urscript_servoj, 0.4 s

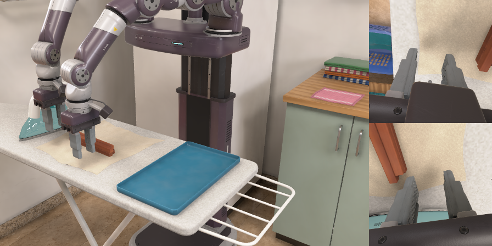R joints -9 61 19 66 0 34 101, 535 -119 949, -2 -1 -100, 100 -4 -2, 36. L joints -14 81 -1 55 0 44 -78, 580 59 931, 0 0 -100, -100 4 0, 36. Torso joints 886. Base. Camera 1225 852 1425, -76 -53 -38, -58 82 1
servoj([-0.1487, 1.0614, 0.3347, 1.1583, -0.0067, 0.6003, 1.7612]) # right
rq_move(157) # right
servoj([-0.2452, 1.4157, -0.0107, 0.9640, 0.0062, 0.7710, -1.3667]) # left
rq_move(157) # left
set_torso([0.886])
set_base([0.000, 0.000, 0.0000])

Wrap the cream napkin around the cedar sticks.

servoj([-0.1513, 1.2873, 0.2307, 0.9179, -0.0072, 0.7054, 1.7629]) # right
servoj([-0.2393, 1.4503, -0.0156, 0.9292, -0.0003, 0.7685, -1.3677]) # left
set_base([0.000, 0.000, 0.0001])
